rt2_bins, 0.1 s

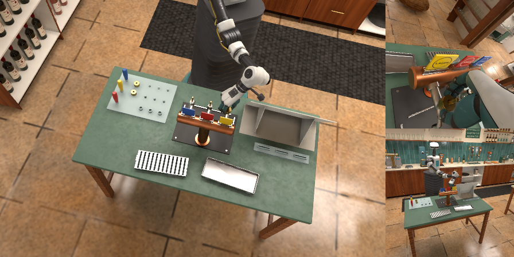R 614 -291 229, 0 0 -100, 14 -99 0, 24, tips 16 27 124, 24 66 125, 6 66 126, -10 41 57, -21 41 52. Base. Camera 1254 -803 1552, -40 21 -89, 35 93 6

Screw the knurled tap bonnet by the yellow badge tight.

0 128 128 128 128 128 128 229 128 128 128 128 128 128 128 128 128 128 129 127 128 128 128 128 128 128
